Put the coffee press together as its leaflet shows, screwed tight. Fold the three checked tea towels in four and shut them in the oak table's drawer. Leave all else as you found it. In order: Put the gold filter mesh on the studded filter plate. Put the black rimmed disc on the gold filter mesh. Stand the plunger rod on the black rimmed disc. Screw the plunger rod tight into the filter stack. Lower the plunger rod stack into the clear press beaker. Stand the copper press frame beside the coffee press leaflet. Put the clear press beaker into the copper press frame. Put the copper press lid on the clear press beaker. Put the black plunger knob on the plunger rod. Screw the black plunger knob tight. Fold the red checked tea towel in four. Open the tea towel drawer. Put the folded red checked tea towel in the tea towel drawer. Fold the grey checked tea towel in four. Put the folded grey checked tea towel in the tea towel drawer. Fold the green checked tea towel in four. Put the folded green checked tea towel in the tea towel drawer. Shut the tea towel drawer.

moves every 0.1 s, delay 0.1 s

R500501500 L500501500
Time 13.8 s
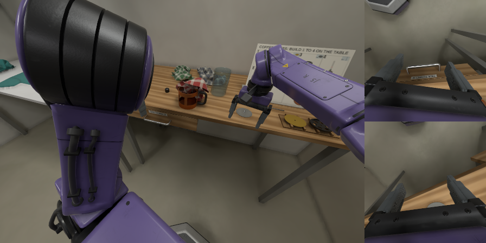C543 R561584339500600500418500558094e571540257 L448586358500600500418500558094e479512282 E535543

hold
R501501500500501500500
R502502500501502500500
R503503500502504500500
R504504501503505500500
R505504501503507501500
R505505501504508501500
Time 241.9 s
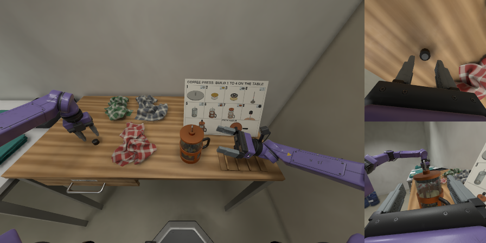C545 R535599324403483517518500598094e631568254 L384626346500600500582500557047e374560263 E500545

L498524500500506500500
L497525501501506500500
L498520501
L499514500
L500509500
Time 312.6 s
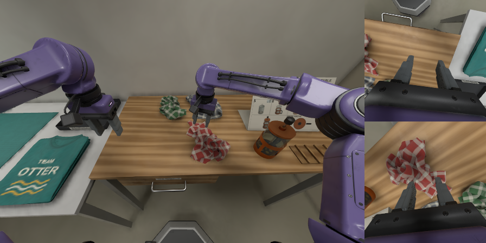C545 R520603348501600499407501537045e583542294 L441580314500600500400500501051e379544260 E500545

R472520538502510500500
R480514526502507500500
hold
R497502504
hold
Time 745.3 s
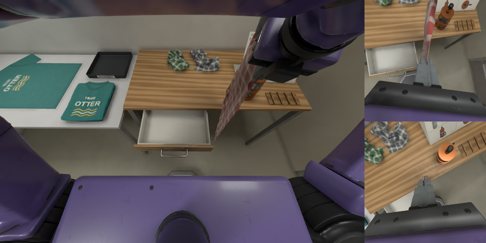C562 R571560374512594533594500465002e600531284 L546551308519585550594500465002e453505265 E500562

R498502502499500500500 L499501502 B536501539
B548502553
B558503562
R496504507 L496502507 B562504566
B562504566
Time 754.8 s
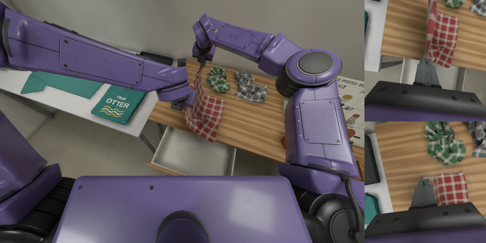C562 R527611393513592537594500466002e572553307 L502602324516589543594500466002e420517282 E500562

R484518506501500500500 L484518505
R487515505 L487515504
R489512504 L489512504
R493508503 L492509502
R495506501501499500500 L495506501
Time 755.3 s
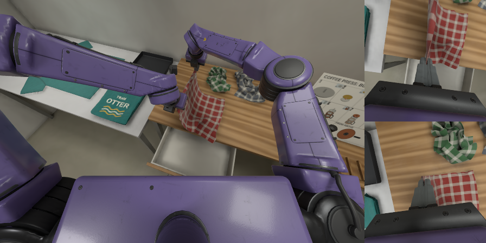C562 R521618396514592538594500466002e564558309 L495609326515590542594500466002e417519283 E500562

R498504501
L499502500
hold
L500501500499500500500
hold
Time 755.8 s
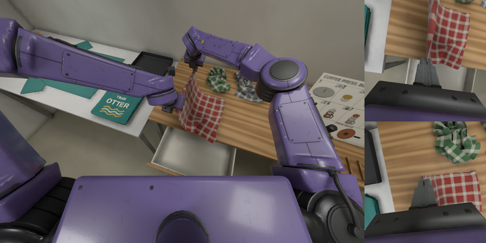C562 R519619396513591538594500466002e563559309 L494611327515590542594500466002e416520284 E500562

hold
hold
R502498499 L502498499
R504496499 L504495498
R508491497 L508490496501500500500
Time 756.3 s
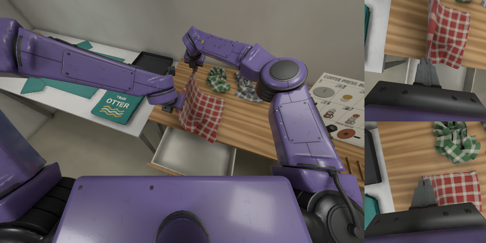C562 R519619396513591538594500466002e563559309 L494611327515590541594500466002e416520284 E500562

R512487496 L512486495
R516482494499500500500 L516481494
R520478493 L519478493501500500500
R521475493 L520475492
R521473493499500500500 L520473492502500499500
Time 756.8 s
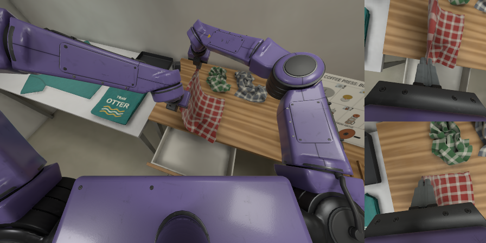C562 R524613395514592538594500466002e569555308 L499604325515590542594500466002e418518283 E500562

R521473493 L520472492
R520472493498500501500 L520472492
R520472493 L520471493501500499500
R520471493 L520471493e513490490
R522470493498501500500 L521470493502500499500e514490489
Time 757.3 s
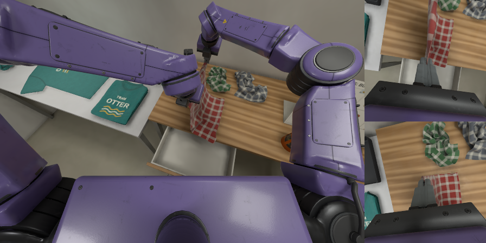C562 R533601391513592536594500466002e577548305 L508592322516589544594500466002e423514280 E500562

R522469492 L522468492
R522468492498500500500 L522468492502500499500
R520468493498500501500 L519468493502500499500
R514472495 L514473495
R508477497498500501500 L508477497502500500500
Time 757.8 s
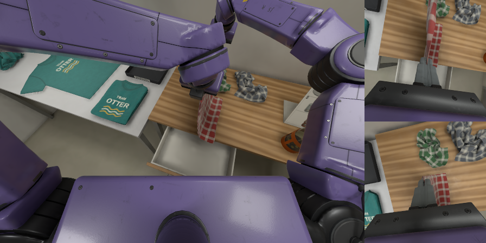C562 R542587388512593534594500466002e583541300 L517578319517587546594500466002e428510276 E500562

R501484499 L501483500
R496489501 L496488501
R494493502 L494493502
R495496502 L495496502
hold
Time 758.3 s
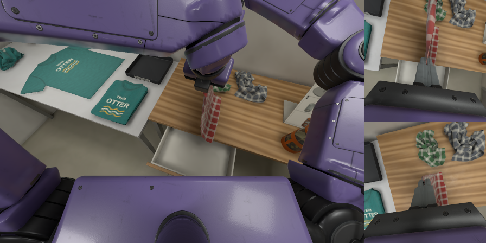C562 R543579388512594532594500466002e581538299 L518570319517586547594500466002e428509274 E500562

hold
R500501500
hold
hold
hold
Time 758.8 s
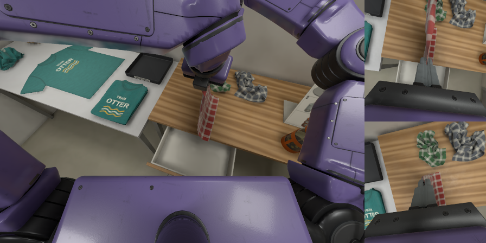C562 R543579388512594532594500466002e580538299 L518569319517586547594500466002e427509273 E500562

hold
hold
R500501501
R499501501
hold
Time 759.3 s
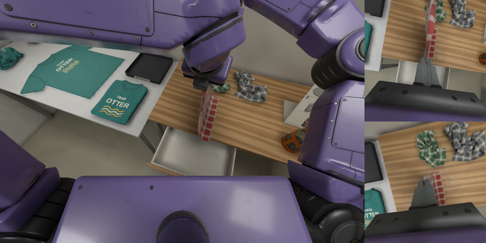C562 R543579388512594532594500466002e580538299 L518569319517586547594500466002e428509273 E500562

R499501500
hold
hold
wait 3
R499502500 L499502500
R498504501 L498504500
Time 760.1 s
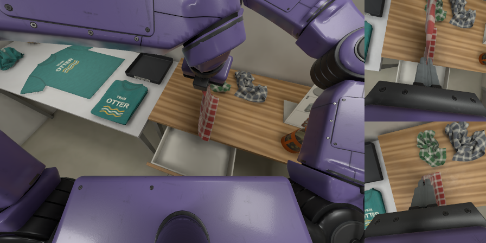C562 R542579388512594532594500466002e580538300 L518569319517586547594500466002e428509273 E500562

R496507501 L496507500
R494509502501500499500 L494509501499500500500
R491512503 L492512502
R489515504 L490515503
R487518505 L488518504
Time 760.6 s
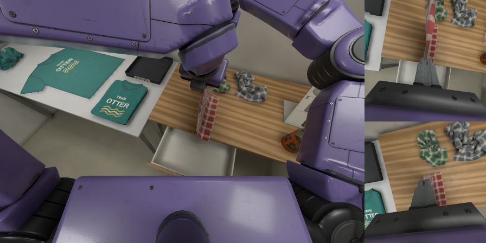C562 R541581389512594533594500465002e579539300 L516572319517587547594500466002e426510274 E500562

R486520506501500500500 L487520505499499500500
R485521506 L486522504
R484523506502499499500 L485522505498500500500
R483523506 L484523504
R482523506502499499500 L483523505498500501500
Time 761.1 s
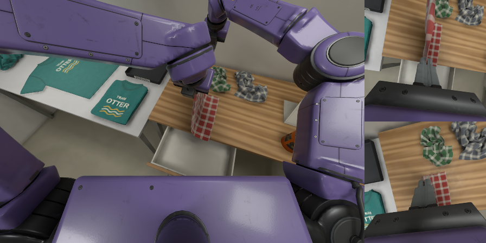C562 R535590391513593533594500465002e575543303 L510580321517587546594500466002e422512276 E500562

R482523506502500500500 L482523505
R482523506502500500500 L482523505
R481523507502500500500 L481523506499500500500
R479523508502500499500 L480523506e488505502
R477523509503500499500 L478523508499500500500
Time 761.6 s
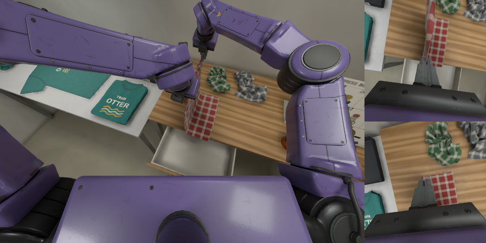C562 R527599394513593536594500466002e569548306 L503590324516588544594500466002e417515279 E500562

R476523508503500499500 L476523508
R477522508 L476522507499500501500
R478522507503499499500 L478522507
R481522507 L481521506499500501500
R483522506503499499500 L483522506
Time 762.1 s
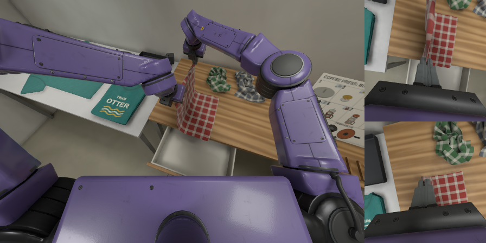C562 R517609397514591538594500466002e559555308 L493600327516589543594500466002e411518280 E500562

R488521505 L487521504499499501500
R492520504503500499500 L491520502
R496519502 L496519500
R500519500 L500518499500500500500
R503518499 L503518498
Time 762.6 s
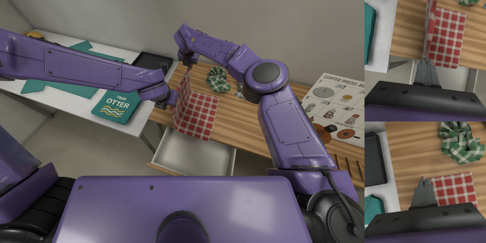C562 R512618399515590541594499466002e553561309 L488609329515590542594500466002e410521282 E500562

R505518499 L504518498
R506518499499500501500 L506517498
R507519497 L507518497
R510519496498500501500 L510518496
R513518495498500501500 L512518495
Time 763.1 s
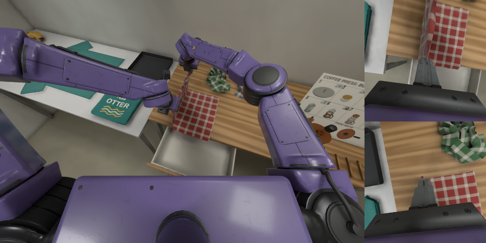C562 R513625398515590541594500466002e555564310 L490616328515590541594500466002e413523286 E500562

R516518494497500501500 L516518494
R518519494497500501500 L518518493
R520519493496500501500 L520519492
R522520493496500501500 L521519492e527505511
R522519492496500501500 L522519492e528506511
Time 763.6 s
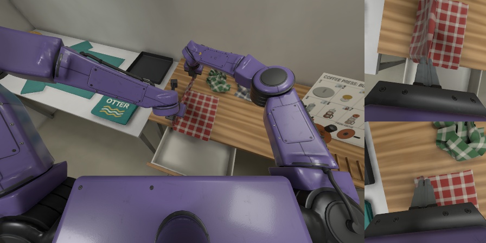C562 R520633396514592537594500466002e562566310 L496624326515590541594500466002e422525291 E500562

R521520492497500501500 L522519492e527507511
R520519493497500501500 L520519492e525509511
R520520493497499501500 L519520492e524510511
R519520493496499501500 L518520493499500500500e524511510
R519520493496500501500 L518520493
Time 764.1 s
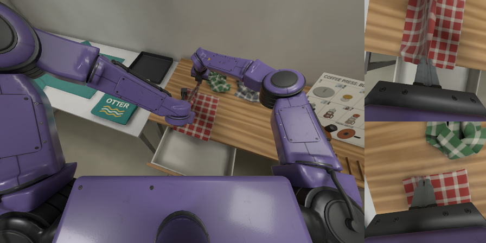C562 R529641393512594532594500466002e571568310 L505632323515590541594500466002e433528296 E500562

R518520494497500502500 L519519493
R518520493497500502500 L518519492
R518519493497500501500 L518518493
R516518493496500501500 L516518493
R515517494 L515517495
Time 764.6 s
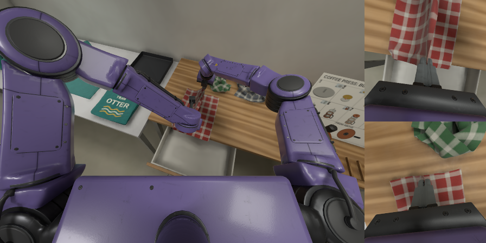C562 R537649390510596528594500466002e577572309 L513640320514590540594500466002e444534300 E500562

R513515495497500501500 L513516495499500500500
R512513496 L511513496
R510510497498500501500 L509511496
R506508497 L507507497
R504505498499500500500 L504506498
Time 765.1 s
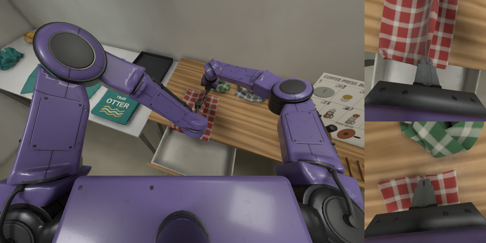C562 R543655388509597524594500466002e580574308 L519646318514591540594500466002e450539302 E500562

L502503499
R501502499
hold
hold
hold
hold
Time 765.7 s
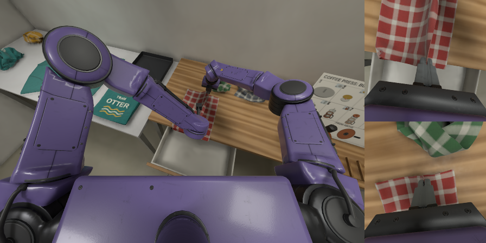C562 R544657387509597523594500466002e581575308 L520648317514591540594500466002e452540302 E500562

R501501500500500499500 L502502499
R502502499499500498500 L504503499
R504503498498500495500 L507506497
R506505498497500493500 L510509496
R508506497497499491500 L512512495499500501500
R509507497496499490500 L514514495
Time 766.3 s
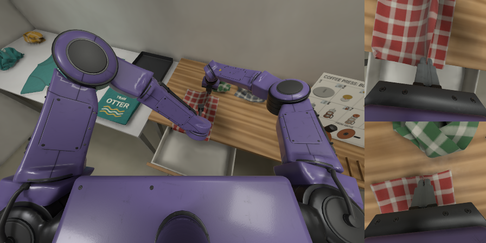C562 R545657387514597521594493466002e579575308 L523650316514591540594500466002e454541302 E500562

R509507497496500489500 L514515495
R508508497496500488500 L514516494
R507508496496500489500 L513517495
R506509497495500489500 L512518495499501500500e508522505
R506509497495501490500 L512518496e503528508
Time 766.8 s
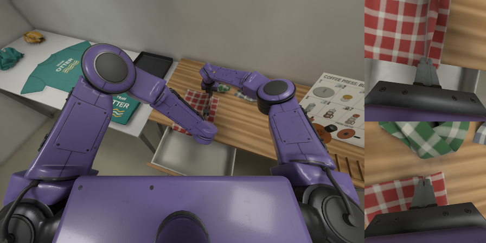C562 R549661385529594515592477467002e572576309 L529656314513591539594501466002e461547303 E500562

R505509498494501490500 L511519495e500531509
R504508498495501491500 L509518497e502527506
R503507498496500492500 L507517497e503523504
R502506498497500494500 L506513497e501518503
R501504498498500496500 L504509498e499515503
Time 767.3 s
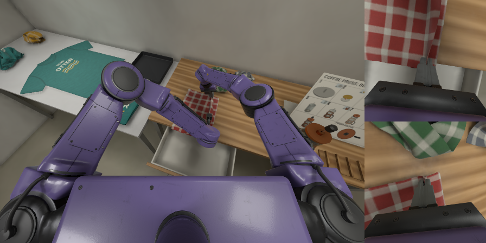C562 R551664384542591507587462468002e561581310 L533663313514592538594500465002e463558305 E500562

hold
hold
R500501500500500499500
hold
hold
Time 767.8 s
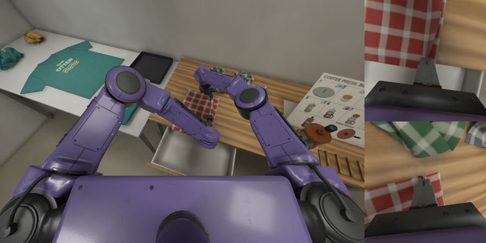C562 R551664384544590506586460469002e558583309 L534665312514591538594500465002e462562306 E500562

R499497501 L500501500500500500511
R498494501 L500501500500500500522
R496489502 L500500500
R495487501 L500499499
R495489501 L500495499
